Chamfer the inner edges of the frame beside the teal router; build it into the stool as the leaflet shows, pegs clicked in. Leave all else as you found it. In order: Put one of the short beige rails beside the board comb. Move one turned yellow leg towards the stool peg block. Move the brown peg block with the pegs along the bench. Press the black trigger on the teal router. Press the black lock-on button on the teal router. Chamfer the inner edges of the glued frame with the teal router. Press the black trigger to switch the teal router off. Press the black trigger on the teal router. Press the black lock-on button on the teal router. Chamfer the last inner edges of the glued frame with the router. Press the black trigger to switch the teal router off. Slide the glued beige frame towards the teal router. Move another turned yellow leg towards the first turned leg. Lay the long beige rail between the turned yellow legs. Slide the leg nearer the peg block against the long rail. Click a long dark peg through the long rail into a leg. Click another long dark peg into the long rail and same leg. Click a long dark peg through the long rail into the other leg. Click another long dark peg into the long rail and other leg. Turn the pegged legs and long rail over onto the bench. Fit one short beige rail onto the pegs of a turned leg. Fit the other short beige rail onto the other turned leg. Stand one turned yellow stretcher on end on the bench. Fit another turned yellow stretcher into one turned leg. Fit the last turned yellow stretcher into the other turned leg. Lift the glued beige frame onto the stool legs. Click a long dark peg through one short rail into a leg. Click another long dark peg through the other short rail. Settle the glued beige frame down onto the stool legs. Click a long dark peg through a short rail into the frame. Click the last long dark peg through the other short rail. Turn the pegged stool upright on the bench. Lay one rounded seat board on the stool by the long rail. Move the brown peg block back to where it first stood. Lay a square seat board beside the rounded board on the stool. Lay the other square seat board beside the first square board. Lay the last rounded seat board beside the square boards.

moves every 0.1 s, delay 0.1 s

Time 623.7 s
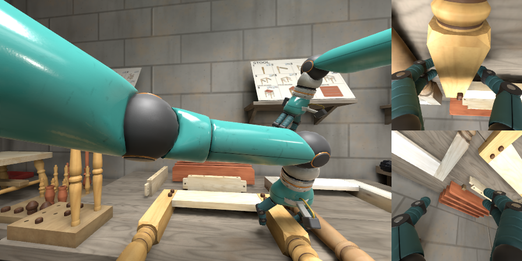C500 R583502384484587547415511449098t500442645i512556647m488557647e606461283 L559560346507589546401501512074t500546646i512455647m488456647e484498299 E508500

hold
hold
hold
L500499500
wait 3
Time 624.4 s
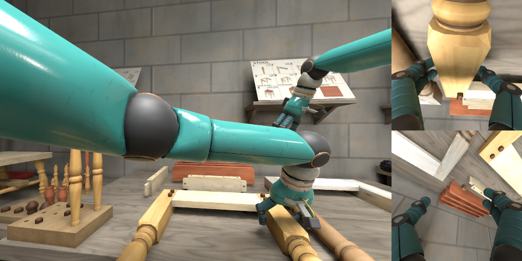C500 R583502384483587547415511449098t500442645i512556647m488557647e606461283 L559560346507589546401501512074t500546646i512455647m488456647e484498299 E508500

Lt500496500i500505500m500505500
hold
Lt500496500m500505500
Lt500496500i500505500m500505500
Lt500496500i500505500m500505500
Lt500495500i500505500m500505500
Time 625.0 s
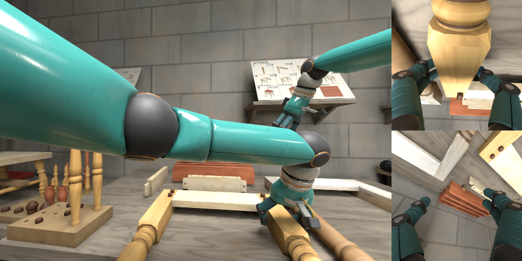C500 R583502384483587547415511449098t500442645i512556647m488557647e606461283 L559560346507589546401501512064t500542646i512460647m488461647e484498299 E508500

Lt500495500i500505500m500505500
Lt500495500i500505500m500505500
Lt500495500i500505500m500505500
Lt500495500i500505500m500501500
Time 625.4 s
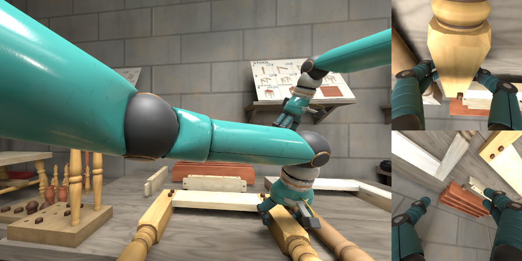C500 R583502384484587547415511449098t500442645i512556647m488557647e606461283 L559560346507589546401501512053t500536646i512466647m488466647e484498299 E508500

Lt500494500i500500499
Lt500493499i500505499m500506499
Lt500482495i500515497m500516497
Lt500472489i500525493m500525493
Lt500469488i500526492m500526492
Lt500468488i500527492m500527492
Lt500469488
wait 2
L500487500500500497500
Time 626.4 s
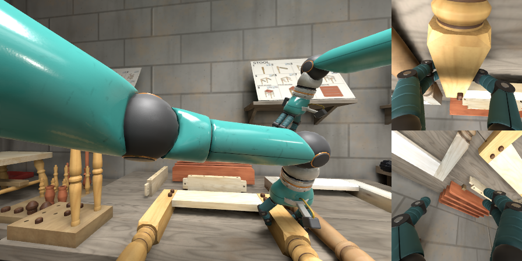C500 R583502384483587547415511449098t500442645i512556647m488557647e606461283 L559560346507589546401501512045t500531645i512469646m488469647e484498299 E508500

L500473500499500493500e483489514
L500460501498500489500
L500451499498500486500
L500447499498500485500
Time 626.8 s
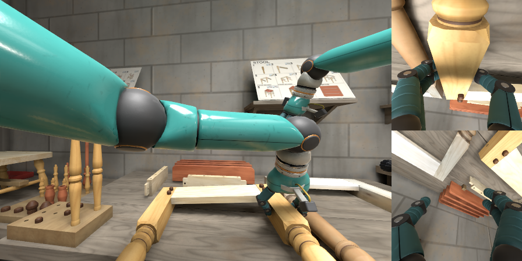C500 R583502384483587547415511449098t500442645i512556647m488557647e606461283 L559550346515588545401511512045t500531645i512469647m488469647e477494304 E508500

L499448500498500484500
L496448501498500484500
L492449500498501484500
L488451501498501483500e466494508
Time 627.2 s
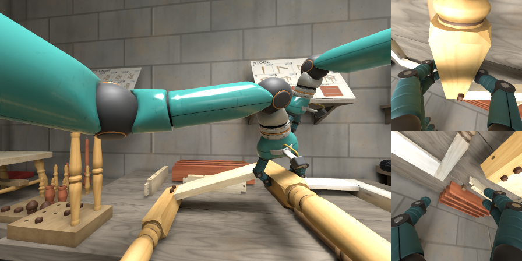C500 R583502384483587547415511449098t500442645i512556647m488557647e606461283 L558528346536583542407534511045t500532645i512469647m488469647e465491310 E508500

L484453502498500483500e464494507
L479455503498500483500
L474458503498500483500
L469462503498500484500
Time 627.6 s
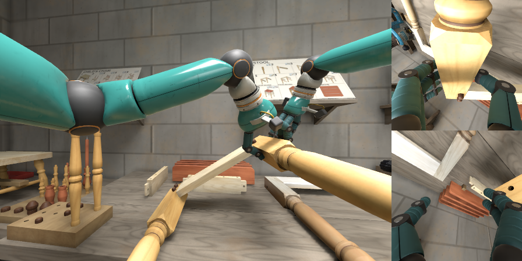C500 R583503384483587547415511449098t500442645i512556647m488557647e606461283 L551509347556573540419557510045t500532645i512470647m488470647e449489313 E508500

L465464504498500484500
L463468505498500485500
L462470505498500485500
L459473505498500484500
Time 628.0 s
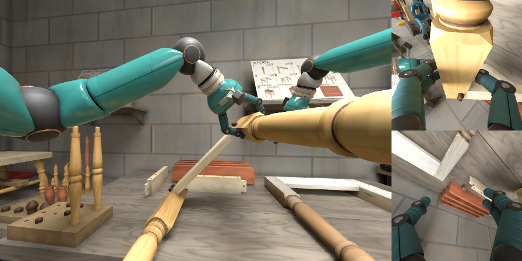C500 R583502384483587547415511449098t500442645i512556647m488557647e606461283 L537494348571559538434575508045t500533645i512470647m488470647e430492311 E508500

L458476505498500485500
L457478505498500485500
L456481505498500484500i500524493m500524493
L455484506498500484500
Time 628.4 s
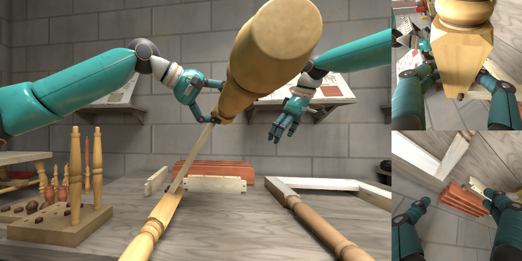C500 R583502384483587547415511449098t500442645i512556647m488557647e606461283 L518483350583542536453588506045t500533645i512470647m488470647e411497304 E508500

L454487506498500485500
L453490505498500485500
L452492506498500484500
L453495506497500484500
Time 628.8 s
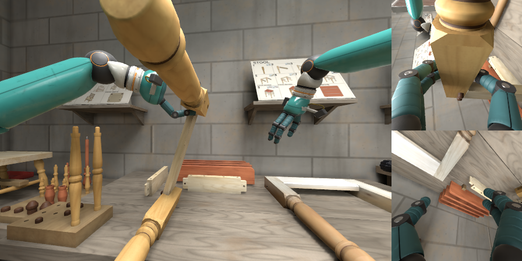C500 R583502384483587547415511449098t500442645i512556647m488557647e606461283 L498477353591523535474597504045t500533645i512470647m488470647e396504293 E508500

L454498506497500485500
L462500505498500488500
L472502503498500491500
L486501502499500494500
